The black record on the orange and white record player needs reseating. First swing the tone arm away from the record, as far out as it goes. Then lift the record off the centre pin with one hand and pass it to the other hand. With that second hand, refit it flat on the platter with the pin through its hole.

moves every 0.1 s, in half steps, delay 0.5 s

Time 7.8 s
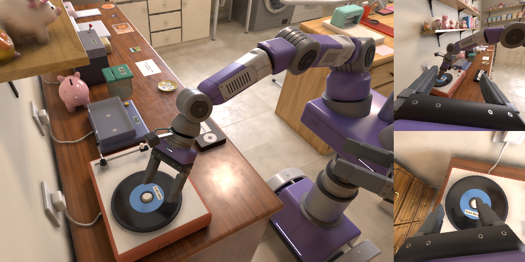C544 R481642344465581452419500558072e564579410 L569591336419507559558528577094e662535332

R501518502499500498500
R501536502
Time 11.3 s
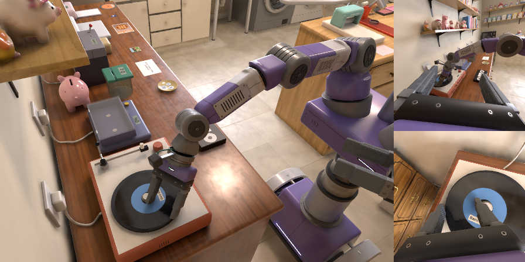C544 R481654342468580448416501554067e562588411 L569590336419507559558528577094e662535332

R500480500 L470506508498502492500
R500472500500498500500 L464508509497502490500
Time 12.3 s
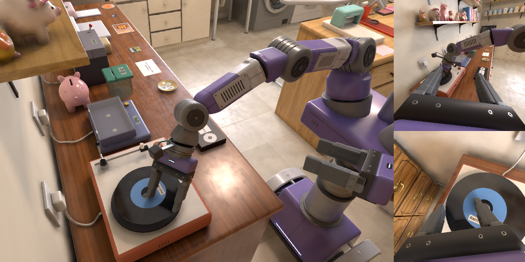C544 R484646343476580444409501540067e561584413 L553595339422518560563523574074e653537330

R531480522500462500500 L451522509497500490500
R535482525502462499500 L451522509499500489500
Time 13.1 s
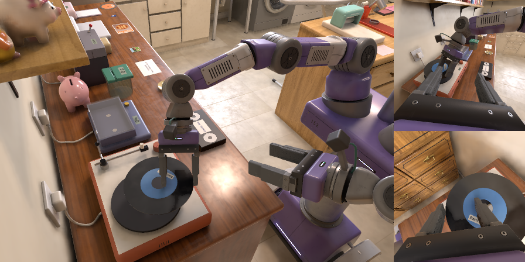C544 R495637351507580441401501489067e557583421 L533603343427531561567516573074e635545329

R550496542502464499500 L453528512496502488500
R552498546502464499500 L455528513496500488500
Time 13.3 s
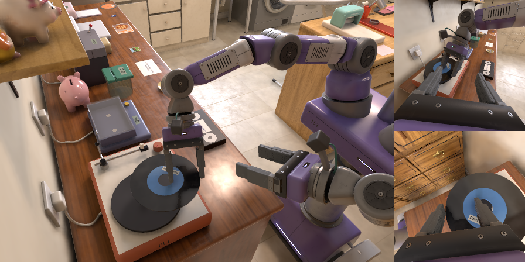C544 R500635355516580442403501476067e557581423 L527606344429535561569514572074e630548330

R547498541500468500500 L458528514497500490500
R539498534500474500500 L457530517497502490500
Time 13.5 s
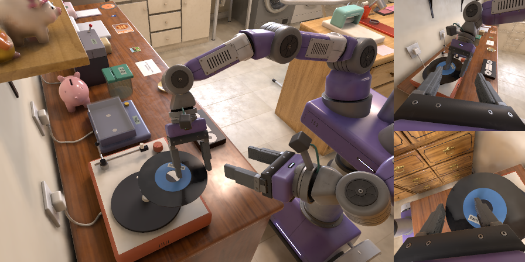C544 R505634359524580444407501462067e557577426 L522609345430537561569512571074e626551331

R530500525501482497500 L457532517496502488500
R520502519501488497500 L460532518498500487500
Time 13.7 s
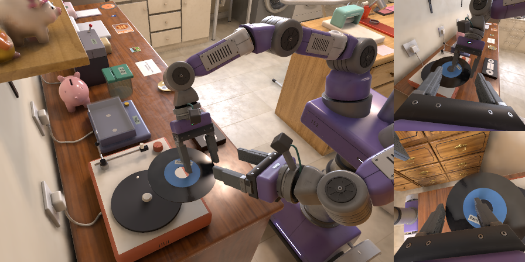C544 R510634364531580449414501450067e557573428 L517612347433541562570510570074e620555332

R510502511500492500500 L469528518496500488500
R504500503 L477524516497502490500
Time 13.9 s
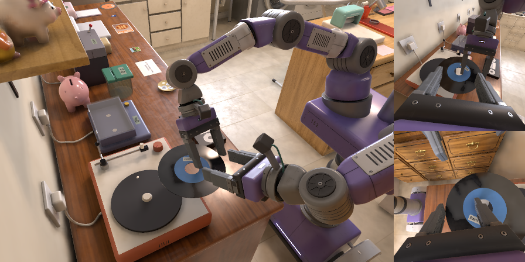C544 R515634368537580453420501439067e558570431 L512615348435544561571508570074e615558334

L484518512499502494500
L491514509499500494500
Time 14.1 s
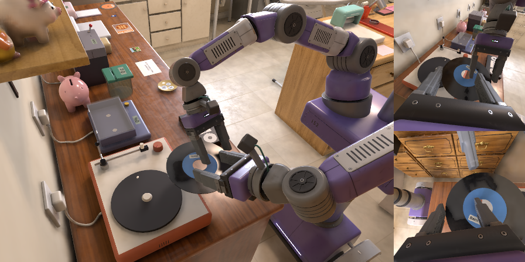C544 R519634371541580456425501434067e559568432 L508619350438548562572505569074e610563337

L494504505
hold
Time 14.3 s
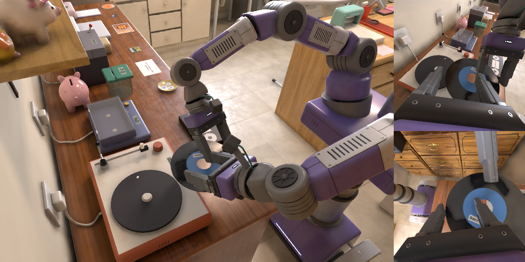C544 R520634373542580457427501431067e559567433 L504622352440552561572502569074e606567339

hold
hold
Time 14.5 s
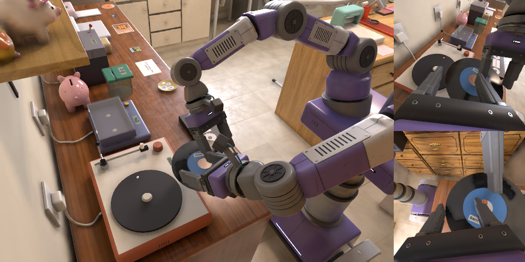C544 R520634373542580457428501431067e559567433 L502624354442553562573500568074e604570341

L496512504499500503500
L492524511
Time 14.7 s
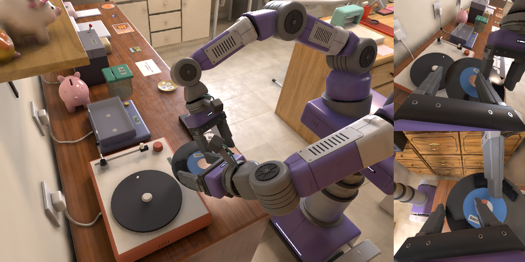C544 R520634373542580457428501431067e559567432 L501625354443555561573499568074e603571342

L489532514498500501500
L487528513
L490524512
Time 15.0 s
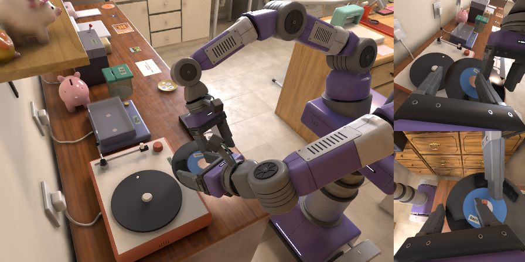C544 R520634373542580457428502431067e559567432 L501625354443555561573500568074e603571342

L495516507
L497508504
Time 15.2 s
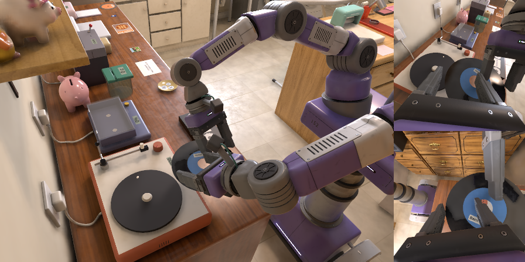C544 R520634373542580457428501431067e559567432 L501627355442554561573501568074e602572342

hold
hold
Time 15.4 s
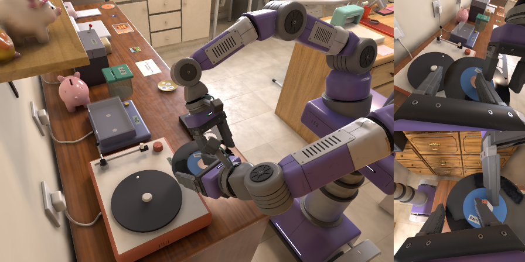C544 R520634373542580457428502431067e559567432 L499630356442555561573501568074e601574343

L500500500500500500497
hold
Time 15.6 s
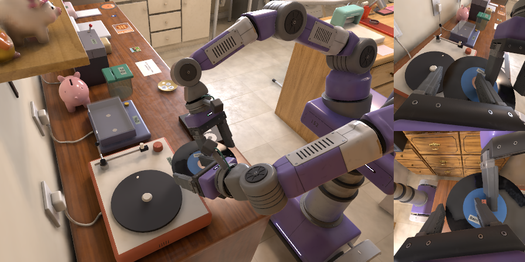C544 R520634373542580457428502431067e559567432 L499633358442555561573501568074e600576343

L499500498
L499500498500500500497
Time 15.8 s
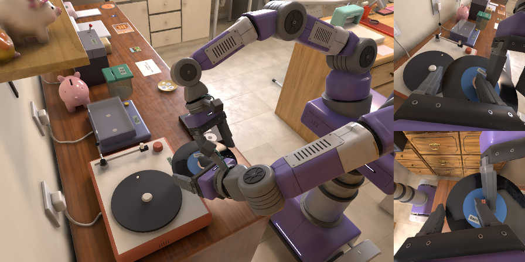C544 R520634373542580457428502431067e559567432 L498633358442555561573501568074e600576343

hold
L500500500500500500497
hold
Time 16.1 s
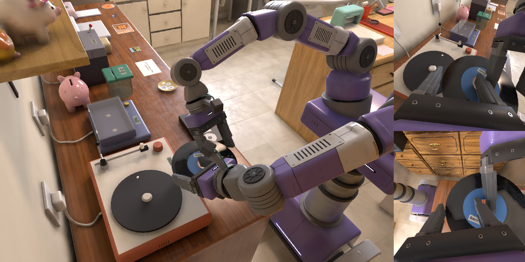C544 R520634373542580457428502431067e559567432 L498633358442555561573501568074e600576343

L500500500500500500497
hold
